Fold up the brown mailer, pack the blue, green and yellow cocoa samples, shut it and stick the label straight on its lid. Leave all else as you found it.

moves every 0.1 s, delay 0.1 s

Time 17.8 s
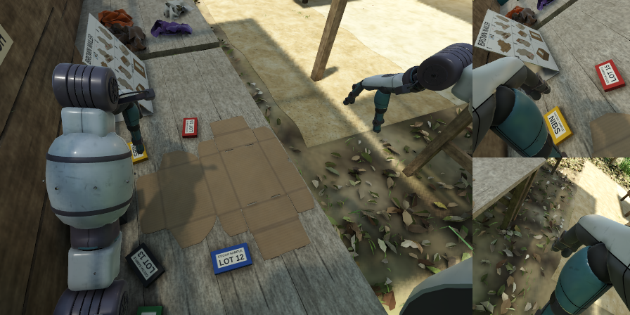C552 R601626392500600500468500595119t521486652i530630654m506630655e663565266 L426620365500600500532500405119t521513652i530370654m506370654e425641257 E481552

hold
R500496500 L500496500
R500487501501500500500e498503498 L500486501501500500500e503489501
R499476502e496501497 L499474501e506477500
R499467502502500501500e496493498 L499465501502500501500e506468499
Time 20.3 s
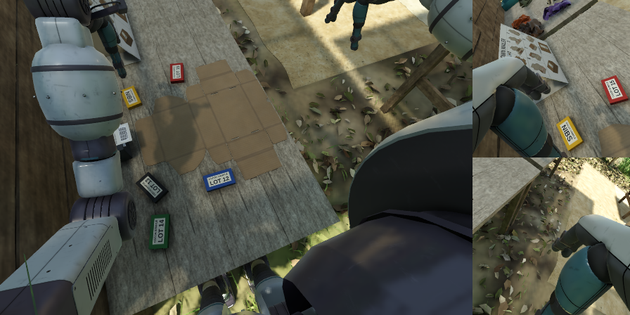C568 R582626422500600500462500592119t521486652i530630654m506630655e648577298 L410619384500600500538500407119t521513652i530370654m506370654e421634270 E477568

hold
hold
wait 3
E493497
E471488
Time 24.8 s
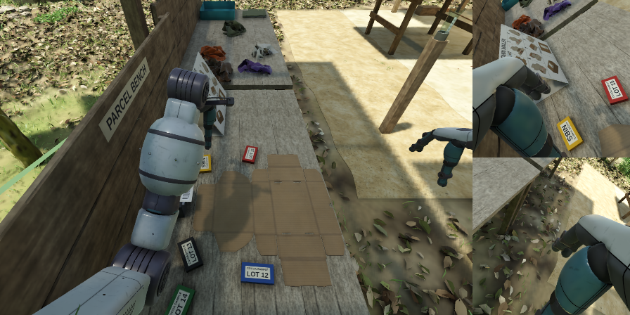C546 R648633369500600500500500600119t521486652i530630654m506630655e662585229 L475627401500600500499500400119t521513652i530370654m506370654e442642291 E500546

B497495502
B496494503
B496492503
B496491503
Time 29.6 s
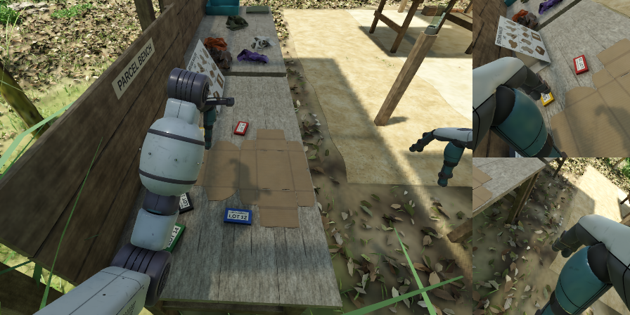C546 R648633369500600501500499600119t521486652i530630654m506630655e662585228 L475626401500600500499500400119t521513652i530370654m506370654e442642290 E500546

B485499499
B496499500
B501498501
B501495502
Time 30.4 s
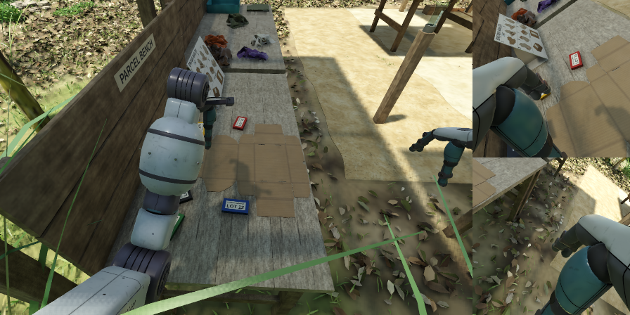C546 R648633369500600500500500600119t521486652i530630654m506630655e662585229 L475627401500600500499500400119t521514652i530370654m506370654e442642291 E500546

B498482507
B497480508
B497477508
B497474508
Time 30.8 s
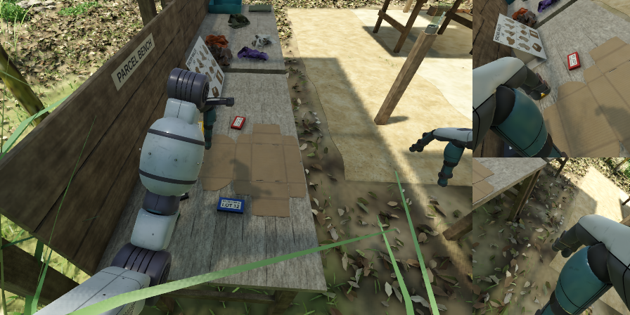C546 R649633368500600500500500600119t521486652i530630654m506630655e662585229 L475627401500600500499500400119t521514652i530370654m506370654e442642291 E500546

B497472509
B496471510
B496469511
B496467512
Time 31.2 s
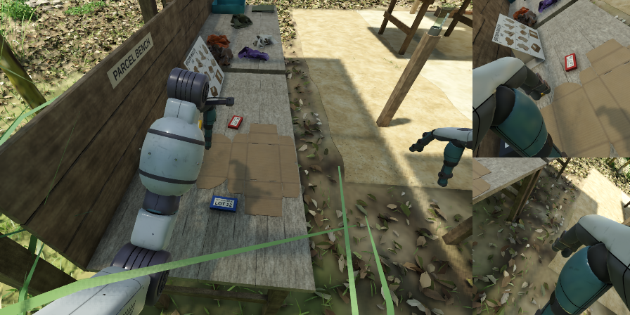C546 R648633369500600500500500600119t521486652i530630654m506630655e663585229 L475627401500600500499500400119t521514652i530370654m506370654e443642291 E500546

B496465512
B495464513
B495462513
B495461514
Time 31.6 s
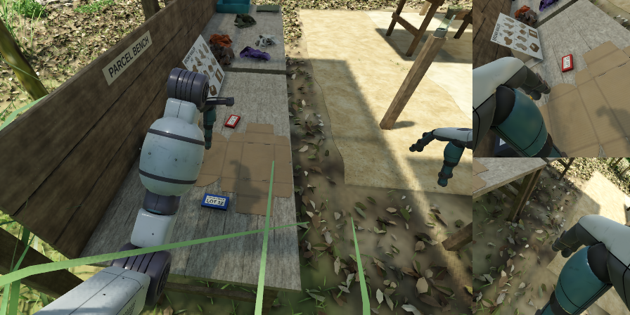C546 R648633369500600500500500600119t521486652i530630654m506630655e662585229 L475627401500600500499500400119t521514652i530370654m506370654e442642291 E500546

B495460514
B495459514
B495458514
B495457515
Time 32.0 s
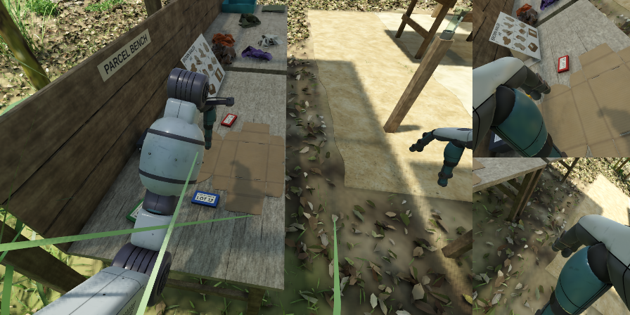C546 R649633369500600500500500600119t521486652i530630654m506630655e664585230 L475627401500600500499500400119t521514652i530370654m506370654e444642291 E500546

B495457515
B495456515
B495456515
B495456515
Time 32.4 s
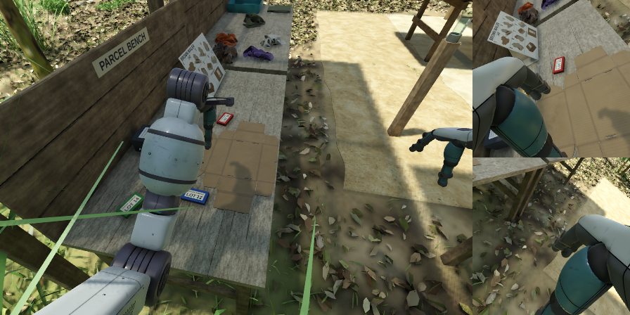C546 R648633369500600500500500600119t521486652i530630654m506630655e662585229 L475627401500600500499500400119t521514652i530370654m506370654e442642291 E500546

B495457515
B494457515
B494457515
B495458515
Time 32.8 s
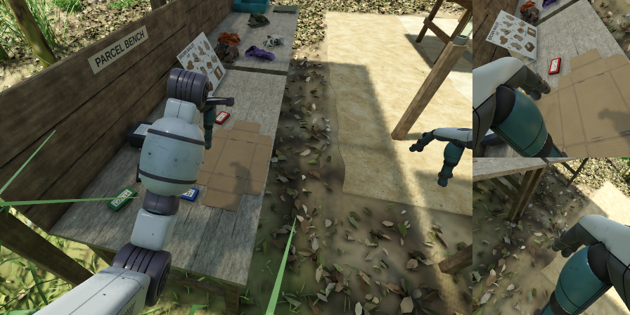C546 R648633369500600500500500600119t521486652i530630654m506630655e664585229 L475627401500600500499500400119t521514652i530370654m506370654e444642291 E500546

B495459514
B495460514
B495461513
B496462513
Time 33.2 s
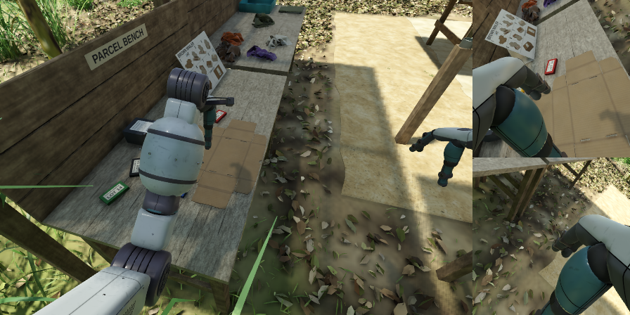C546 R648633369500600500500500600119t521486652i530630654m506630655e664585229 L475627401500600500499500400119t521514652i530370654m506370654e443642291 E500546

B496463512
B496465512
B496467512
B496469511
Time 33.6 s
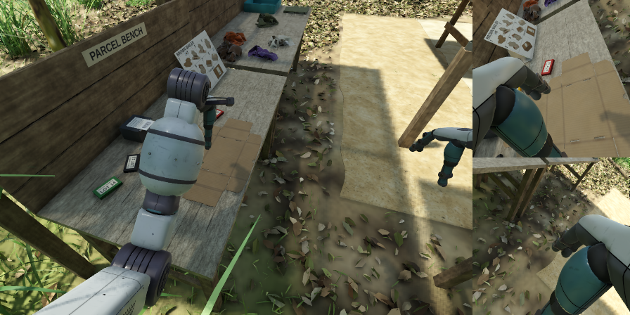C546 R648633369500600500500500600119t521486652i530630654m506630655e663585230 L475627401500600500499500400119t521514652i530370654m506370654e443642291 E500546

B496470510
B496472509
B497475509
B497477508
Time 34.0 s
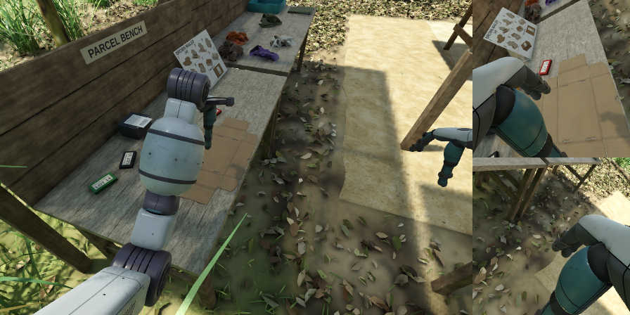C546 R648633369500600500500500600119t521486652i530630654m506630655e663585230 L475627401500600500499500400119t521514652i530370654m506370654e443642291 E500546

B497479507
B498481507
B498484506
B498487505
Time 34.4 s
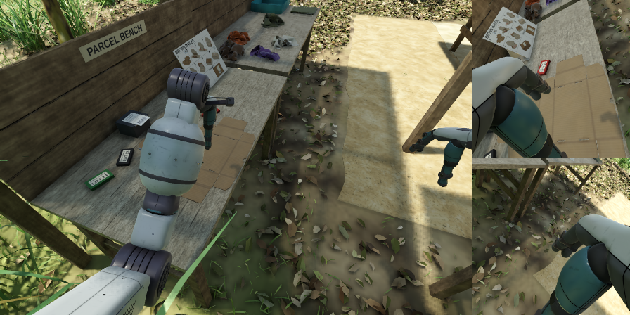C546 R648633369500600500500500600119t521486652i530630654m506630655e662585229 L475627401500600500499500400119t521514652i530370654m506370654e442642291 E500546

B498489503
B499492503
B500494502
hold
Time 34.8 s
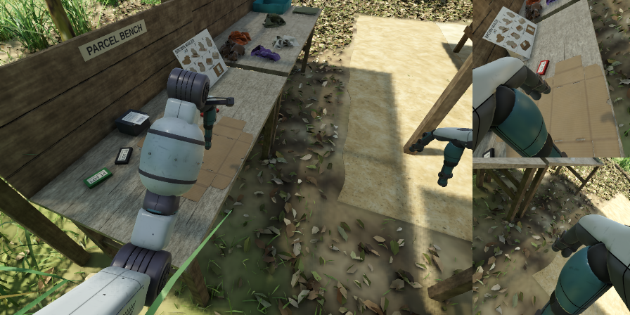C546 R648633369500600501500499600119t521486652i530630654m506630655e662585229 L475627401500600500499500400119t521514652i530370654m506370654e442642292 E500546

hold
B500499501
B501497503
B501494505
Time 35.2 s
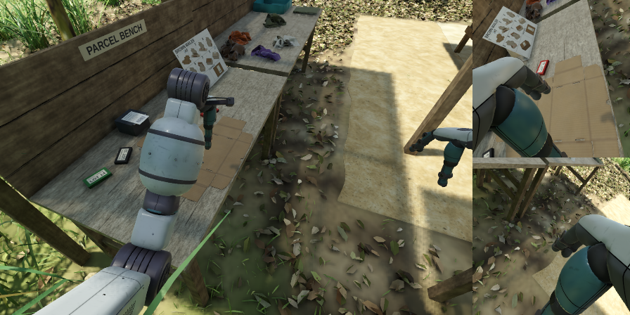C546 R649633369500600500500500600119t521486652i530630654m506630655e663585229 L475627401500600500499500400119t521514652i530370654m506370654e442642291 E500546

B502492506
B503490508
B504489509
B504487511
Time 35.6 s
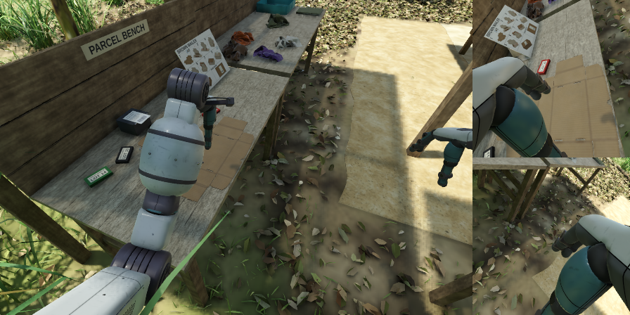C546 R648633369500600501500499600119t521486652i530630654m506630655e662585230 L475627401500600500499500400119t521514652i530370654m506370654e442642291 E500546

B505485512
B505483514
B506482515
B506480516
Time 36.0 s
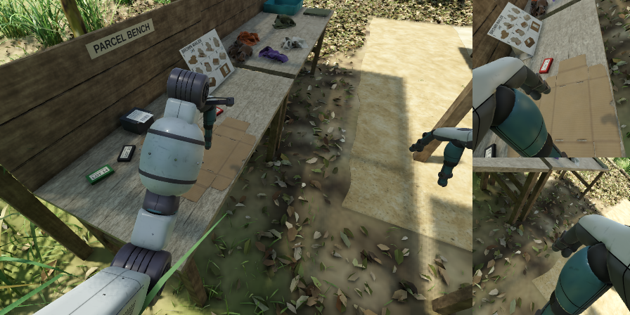C546 R649633369500600501500499600119t521486652i530630654m506630655e663585230 L475627401500600500499500400119t521514652i530370654m506370654e443642291 E500546

B507479518
B507477519
B508475521
B509473522
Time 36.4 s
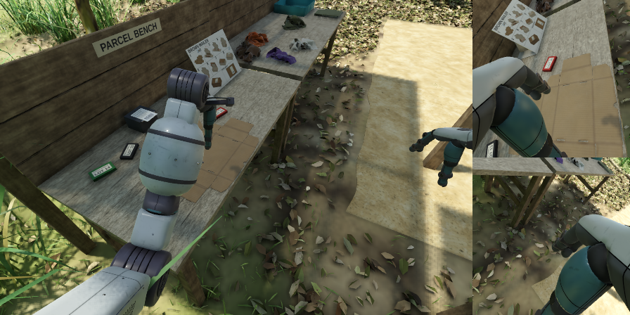C546 R649633369500600500500500600119t521486652i530630654m506630655e664585231 L475627401500600500499500400119t521514652i530370654m506370654e443642291 E500546

B509472523
B510471524
B510470525
B511468527
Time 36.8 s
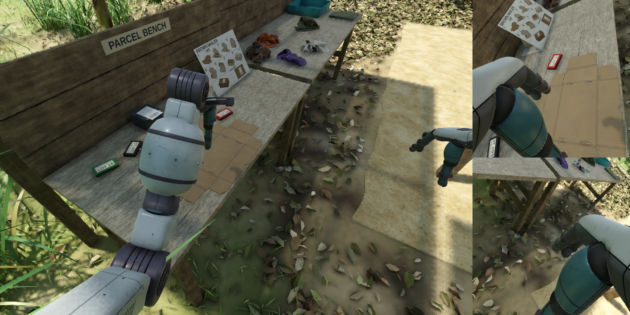C546 R648633369500600500500500600119t521486652i530630654m506630655e662585229 L475627401500600500499500400119t521514652i530370654m506370654e442642291 E500546

B511467527
B511466528
B512465529
B512463531
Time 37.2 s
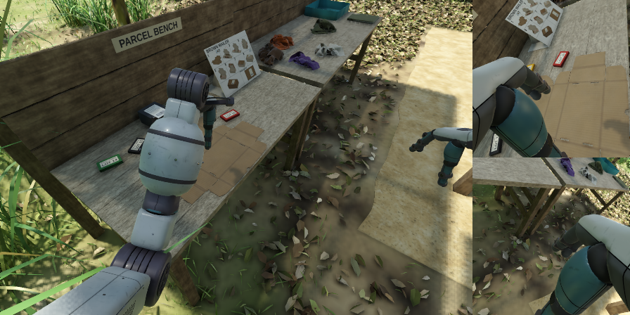C546 R648633369500600500500500600119t521486652i530630654m506630655e664585231 L475627401500600500499500400119t521514652i530370654m506370654e443642291 E500546

B513462532
B513461532
B513461532
B513460533
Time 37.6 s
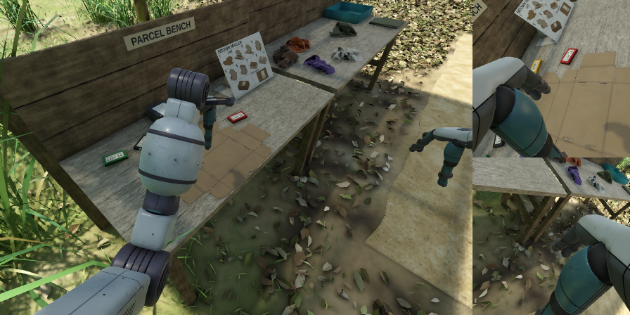C546 R648633369500600500500500600119t521486652i530630654m506630655e664585232 L475627401500600500499500400119t521514652i530370654m506370654e443642291 E500546

B514459534
B514458535
B515458535
B515458536
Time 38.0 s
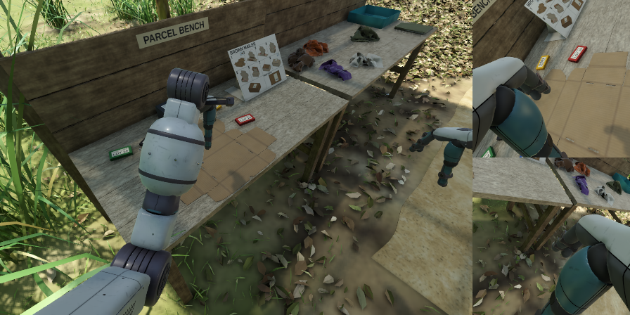C546 R648633369500600500500500600119t521486652i530630654m506630655e664585232 L475627401500600500499500400119t521514652i530370654m506370654e443642291 E500546

B515457536
B514456536
B515456536
B515456536
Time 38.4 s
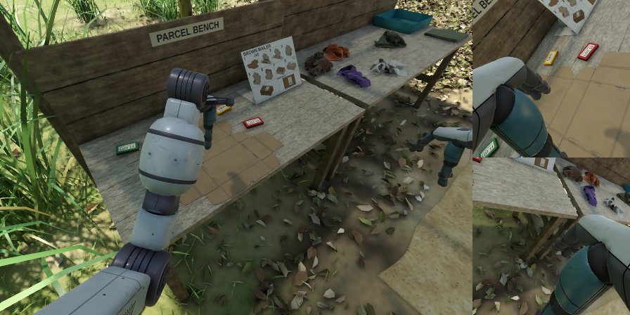C546 R648633369500600500500500600119t521486652i530630654m506630655e662585229 L475627401500600500499500400119t521514652i530370654m506370654e442642291 E500546

B515456537
B515456537
B515456537
B515456536
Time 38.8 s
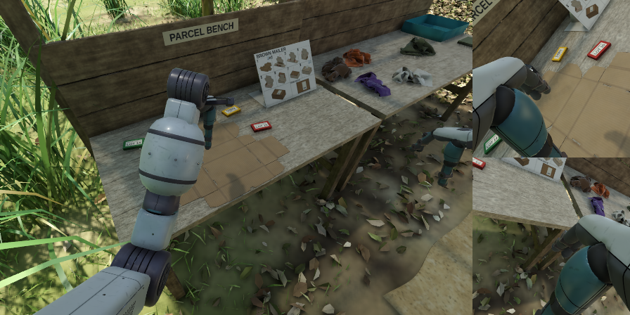C546 R648633369500600500500500600119t521486652i530630654m506630655e664585232 L475627401500600500499500400119t521514652i530370654m506370654e443642291 E500546

B515457536
B515457536
B514457536
B514457535
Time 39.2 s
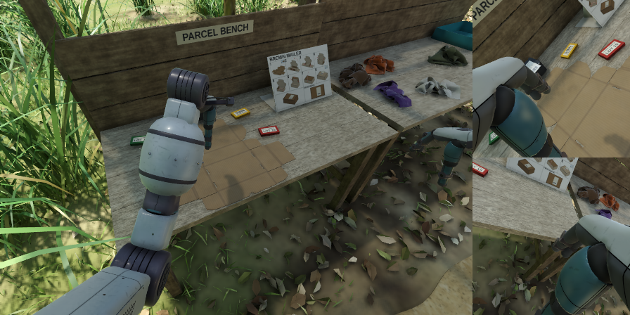C546 R648633369500600500500500600119t521486652i530630654m506630655e664585232 L475627401500600500499500400119t521514652i530370654m506370654e443642291 E500546

B514458535
B514459534
B514460534
B514460533
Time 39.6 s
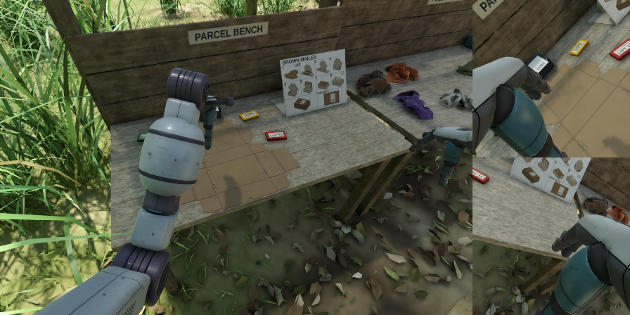C546 R648633369500600500500500600119t521486652i530630654m506630655e662585229 L475627401500600500499500400119t521514652i530370654m506370654e442642291 E500546

B514461533
B513461532
B512463531
B512464530
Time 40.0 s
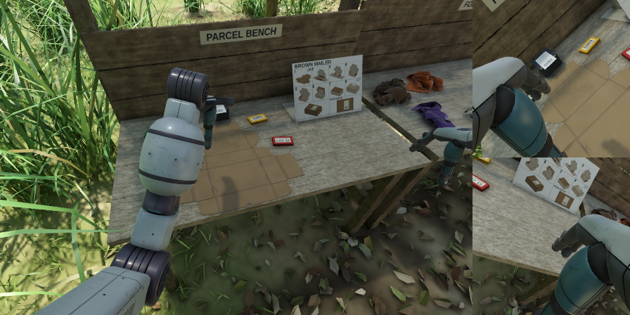C546 R648633369500600500500500600119t521486652i530630654m506630655e664585231 L475627401500600500499500400119t521514652i530370654m506370654e443642291 E500546

B512465529
B511466528
B511467527
B510468526
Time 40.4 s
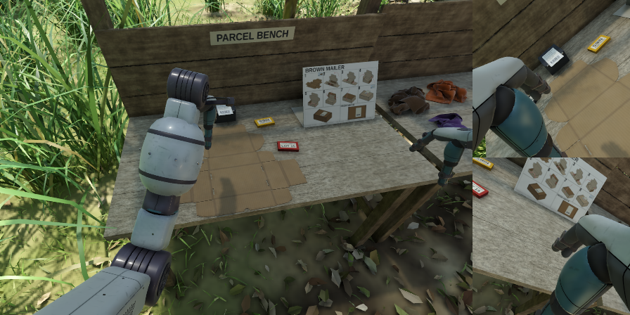C546 R648633369500600500500500600119t521486652i530630654m506630655e664585231 L475627401500600500499500400119t521514652i530370654m506370654e443642291 E500546

B510470525
B509471524
B509473523
B509474522
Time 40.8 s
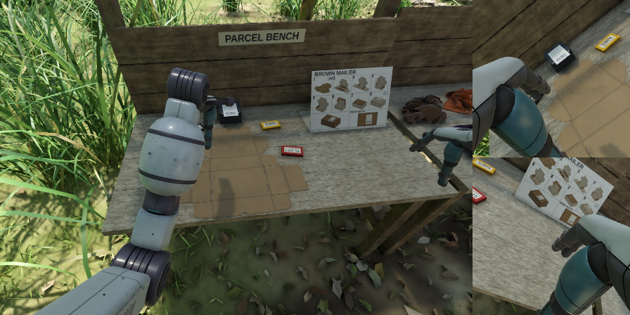C546 R648633369500600500500500600119t521486652i530630654m506630655e663585231 L475627401500600500499500400119t521514652i530370654m506370654e443642291 E500546

B508476520
B507477518
B506479517
B506481516
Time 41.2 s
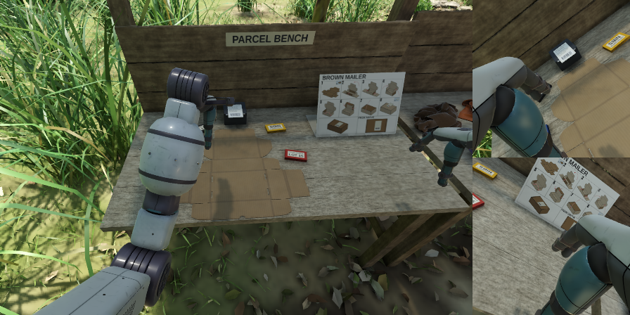C546 R648633368500600500500500600119t521486652i530630654m506630655e663585230 L475627401500600500499500400119t521514652i530370654m506370654e442642291 E500546

B506482515
B505484513
B505486512
B504488510
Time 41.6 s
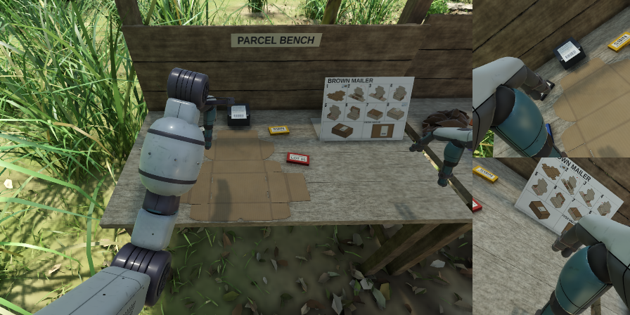C546 R648633368500600500500500600119t521486652i530630654m506630655e662585230 L475627401500600500499500400119t521514652i530370654m506370654e442642291 E500546

B503489509
B502491507
B502493506
B502495504
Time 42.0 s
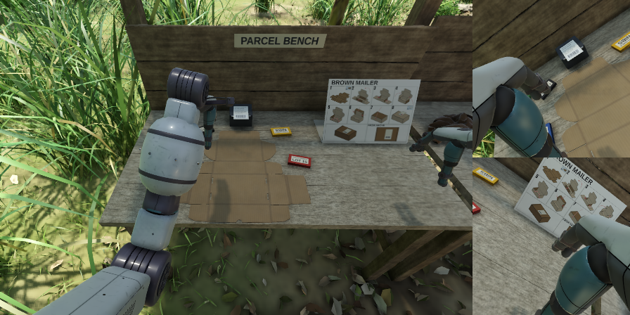C546 R648633369500600500500500600119t521486652i530630654m506630655e662585229 L475627401500600500499500400119t521514652i530370654m506370654e442642291 E500546

hold
hold
hold
hold
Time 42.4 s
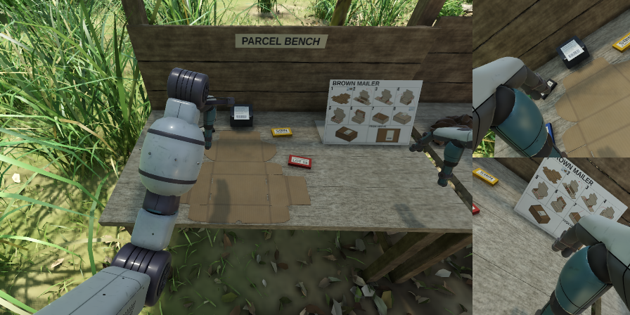C546 R648633368500600500500500600119t521486652i530630654m506630655e662585229 L475627401500600500499500400119t521514652i530370654m506370654e442642291 E500546

hold
hold
hold
Li499500500m500502500
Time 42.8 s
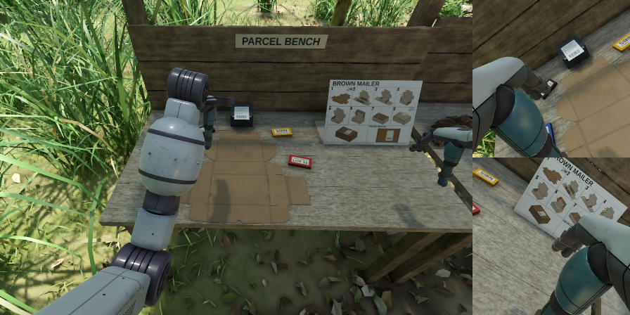C546 R648633369500600500500500600119t521486652i530630654m506630655e662585229 L475627401500600500499500400119t521514652i530370654m506370654e442642291 E500546

Li497500500m500524498
Li494500500m500553482
Li493500499m502568454
Lm503551448
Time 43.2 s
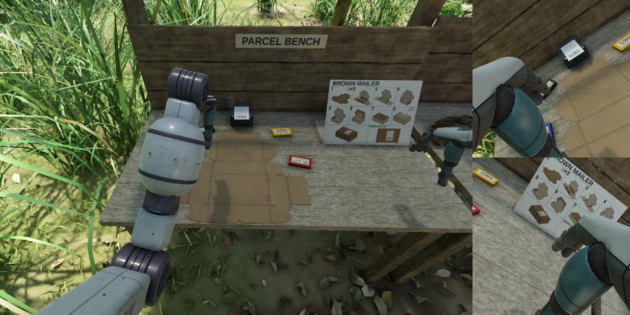C546 R648633369500600500500500600119t521486652i530630654m506630655e662585229 L475627401500600500499500400111t521514652i527370653m506395651e442642291 E500546

Lm502524461
Li499497499
Lm500502492
Lm500500494
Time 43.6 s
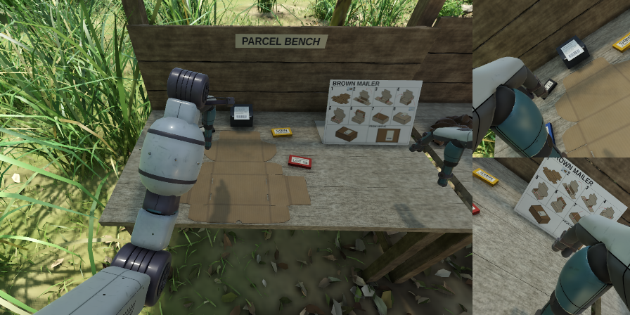C546 R648633369500600500500500600119t521486652i530630654m506630655e662585229 L475627401500600500499500400084t521514652i522373654m508446598e442642291 E500546

Rt509505502i500504498m500501500
Rt546532501i502518492m500511498
Rt572569484i504529484m500528494
Rt565601459i506536476m500543485
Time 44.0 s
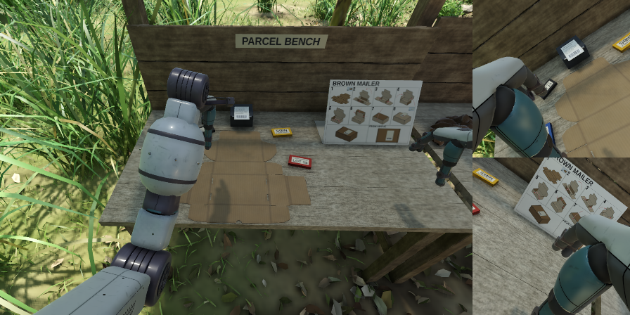C546 R648633369500600500500500600119t534493654i530635652m506633654e662585229 L475627401500600500499500400085t521514652i522371653m508445593e442642291 E500546

Rt517609442i506530474m501545475
Rt481581452m501531478
Rm501515487
Rt484515492i501506493m500506494
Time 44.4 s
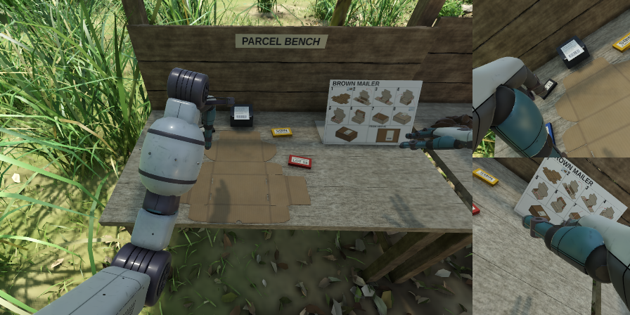C546 R648633369500600500500500600040t585619597i537672626m506686629e662585229 L475627401500600500499500400085t521514652i522371653m508445593e442642291 E500546

Rt492505498
R492502502500497499500 L501505493501502500500t500497501i500504501e487504493
R479506504500493499500t498501499i500504495 L502514483503506499500t500493502i500507502e466510482
R463512507501488498500t500500499 L503526470506510498500t500490501i500510501e448517466
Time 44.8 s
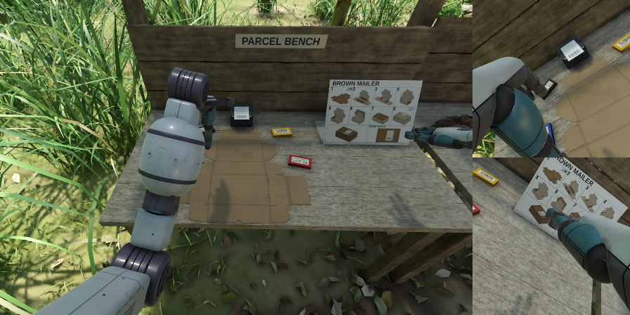C546 R646634369501600501498499600034t573628592i537674624m506689626e661586230 L475628400500600501497501400083t522513652i522373654m508445593e436644289 E500546

R450516509501484497500 L503534459508514496500t500489501i500510501e451525449
R442517511502481496500t500501500i501504495 L505540451509517495500t500490500i500510500
R439519511502480496500 L506543448509519495500t500490500i500510500
R439520512502479497500 L507544448509519495500t500490500i500511500
